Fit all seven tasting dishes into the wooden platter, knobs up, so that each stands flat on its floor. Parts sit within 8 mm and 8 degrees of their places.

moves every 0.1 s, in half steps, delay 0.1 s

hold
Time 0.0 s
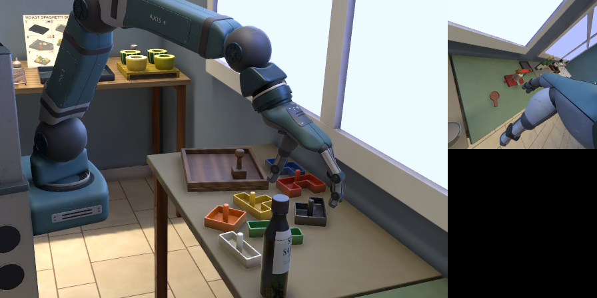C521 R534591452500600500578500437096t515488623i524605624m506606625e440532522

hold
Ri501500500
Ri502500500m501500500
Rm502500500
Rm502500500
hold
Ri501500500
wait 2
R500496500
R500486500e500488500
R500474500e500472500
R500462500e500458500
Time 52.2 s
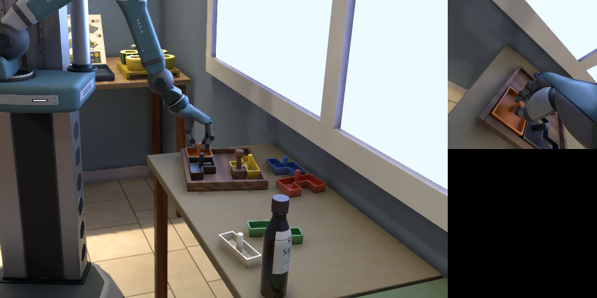C521 R485648647501600499599499511006t515537624i523558625m506558624e420515637

hold
Rt500507498i500497499m500496499
Rt500502500i500499500m500499500
Rt500499500i500501500m500501500
Rt500497500i500503500m500503500
Rt500496500i500504500m500504500
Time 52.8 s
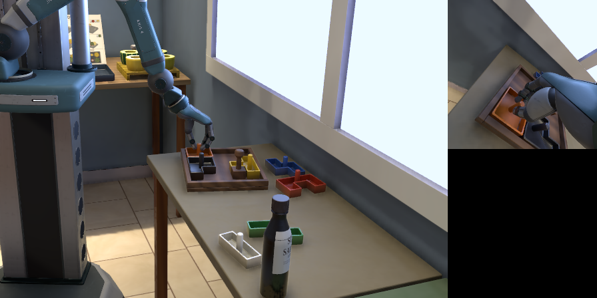C521 R485647647501600499599499511008t515536624i524559625m506559625e420515637

hold
Rt500497500i500501500
Rt500497500i500501500m500501500
R500498498t500494500i500505500m501505500
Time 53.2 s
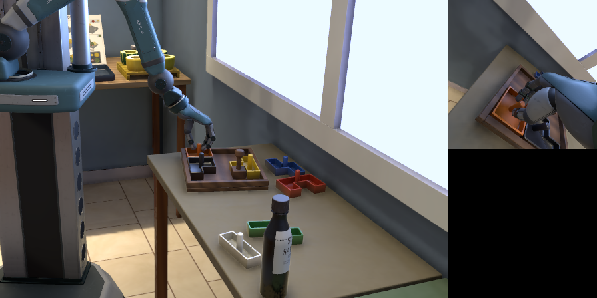C521 R485648647501600499599499511016t515532624i524563625m506563625e420515637

R500490498502504500500t500494500
R500478498508510501500
R500464498514518500500
R500452498518524498500
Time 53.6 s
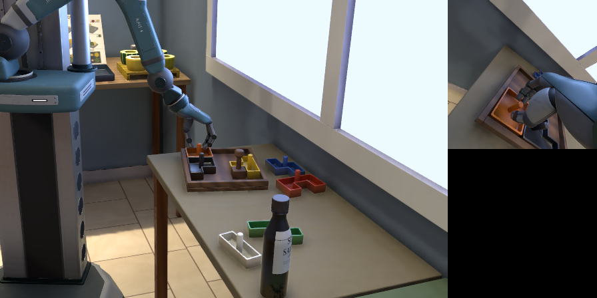C521 R485646647500600501600499507026t515527624i524567625m507567625e419514637

R500446496520528498500
R498446496520528498500
R498446496520528498500
R498450496520526500500
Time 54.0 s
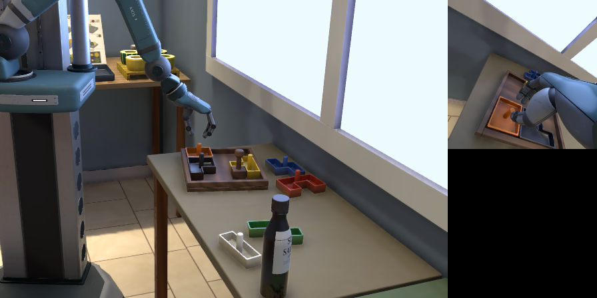C521 R485634647504599516599498486027t515526624i524568625m507568625e410505635

R500460498516520500500
R500474498510514499500
R500486500
R500496500502502500500
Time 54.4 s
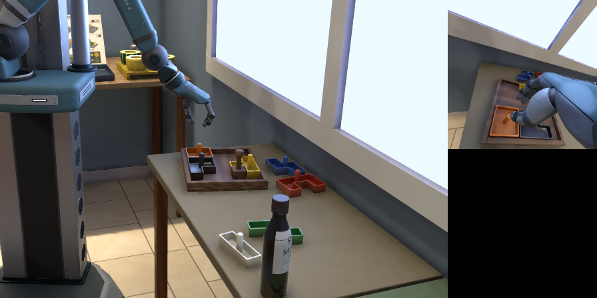C521 R485627647507596526596500473027t515526624i524568625m507568625e406502635

hold
R500500500
B500500501
B500500510
B500500527
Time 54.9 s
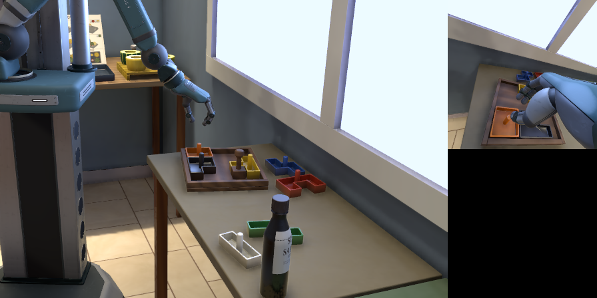C521 R485626647507596526596500473027t515526624i524568625m507568625e406501635

R500500502 B500500547
B500500559
R498500502 B500500564
B500500561
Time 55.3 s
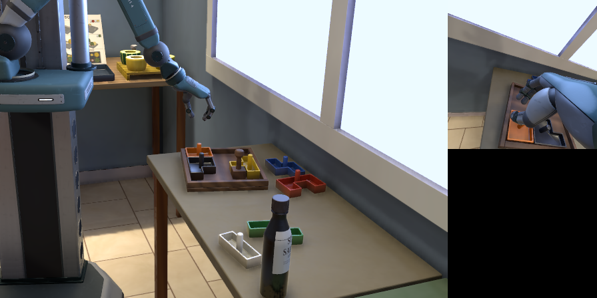C521 R484626662504596527599500484027t515526624i524568625m507568625e407502641

B500500550
B500500533
R502498498 B501500512
R502498496 B506500490
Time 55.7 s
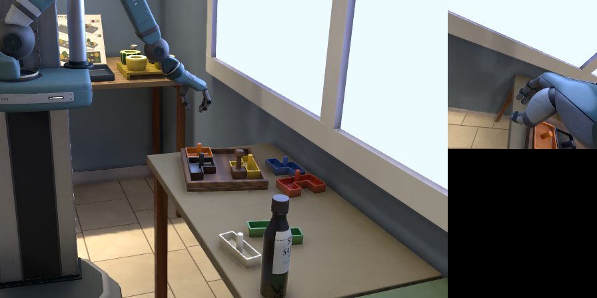C521 R480626682500596527600500499027t515526624i524568625m507568625e407501649

B515500468
R500500496 B524499451
B528499443
R500500498 B525499448
